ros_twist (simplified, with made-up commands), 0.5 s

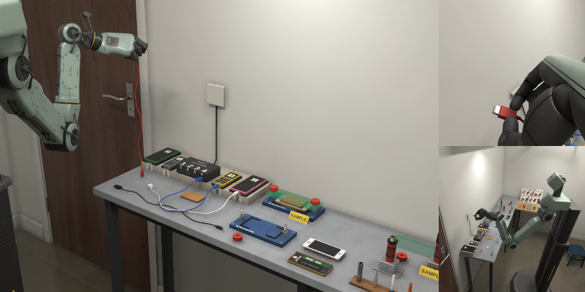R 696 -30 1281, 82 -4 -57, 7 -98 16, 4, tips 22 39 128, 24 70 131, 8 54 75, -13 52 67. Base. Camera -976 -1083 1728, 85 37 -38, 40 -92 0

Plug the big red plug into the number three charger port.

twist: {linear: {x: -0.028, y: 0.005, z: -0.058}, angular: {x: 0.00, y: 0.00, z: 0.00}}
gripper: {position: 0.000}
thumb: {thumb_x: -0.001, thumb_y: -0.003, thumb_z: 0.002}
index: {index_x: 0.000, index_y: 0.000, index_z: 0.000}
middle: {middle_x: 0.000, middle_y: 0.000, middle_z: 0.000}
ring: {ring_x: 0.000, ring_y: 0.000, ring_z: 0.000}
cmd_vel: {linear: {x: 0.000, y: 0.000}, angular: {z: 0.000}}
